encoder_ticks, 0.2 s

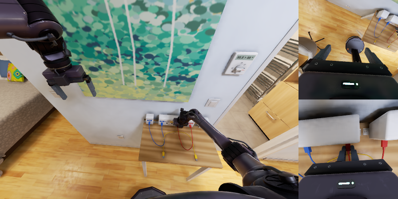R joints 26 34 -30 61 -48 -45 80, 561 -343 52, 25 -6 -97, -25 -97 -1, 15. L joints 147 28 -137 91 -78 48 137, 505 227 541, 0 0 -100, 0 -100 0, 110. Torso joints 905. Base. Camera 134 -14 821, 71 -13 -69, -17 -99 0
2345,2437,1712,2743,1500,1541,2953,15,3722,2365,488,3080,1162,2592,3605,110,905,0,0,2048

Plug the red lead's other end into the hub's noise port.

2369,2425,1705,2705,1519,1550,2931,0,3717,2358,487,3071,1163,2594,3602,110,905,0,0,2048
